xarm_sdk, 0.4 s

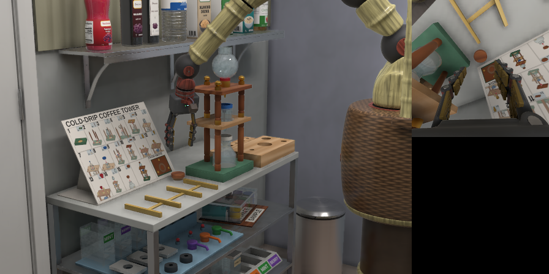R 725 184 140, 19 -16 -97, 60 80 -1, 66. Base. Camera -282 1963 657, 44 -87 -24, -89 -45 0
arm.set_servo_cartesian([725.1, 184.3, 140.3, -179.5, 14.5, 143.0])
arm.set_gripper_position(425)
base.move(0.0, 0.0, 0.0)

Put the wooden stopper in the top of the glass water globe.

arm.set_servo_cartesian([737.3, 176.6, 66.0, -179.8, 14.7, 133.7])
base.move(-0.2, -0.1, 0.0)
